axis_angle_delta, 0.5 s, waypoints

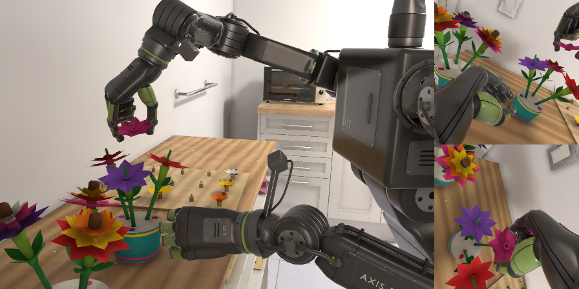R 544 15 258, -5 -29 -96, 92 36 -16, 26, tips 15 17 125, 15 73 126, 7 43 73, -10 40 65, -22 39 58. L 448 142 130, 30 -87 -40, -95 -25 -16, 11, tips 15 -34 124, 21 -60 125, 4 -60 125, -12 -60 122, -28 -62 109. Base. Camera 442 786 419, -7 -97 -23, -100 7 1

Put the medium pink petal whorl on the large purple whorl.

right position: 1.2 7.1 -2.7; rotation: -0.18 0.15 0.97 8.5; gripper: 2.4; thumb: 0.0 0.2 0.0; index: 0.0 -0.2 0.0; middle: 0.0 0.0 0.0; ring: 0.0 0.0 0.0; little: 0.0 0.0 -0.1
left position: 0.0 0.0 0.0; rotation: 0.96 0.06 -0.28 0.1; gripper: 1.1; thumb: 0.0 0.0 0.0; index: 0.0 0.0 0.0; middle: 0.0 0.0 0.0; ring: 0.0 0.0 0.0; little: 0.0 0.0 0.0
base: 0.0 0.0 0.0
